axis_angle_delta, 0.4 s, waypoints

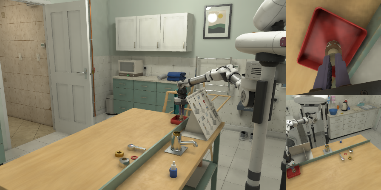R 872 -128 897, 0 0 -100, -43 -90 0, 8. Base. Camera -361 1059 1407, 81 -55 -21, -56 -83 0

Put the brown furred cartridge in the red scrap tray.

position: 0.0 0.0 -0.3; rotation: 0.06 -0.90 0.43 0.1; gripper: 2.8
base: 0.0 0.0 0.0
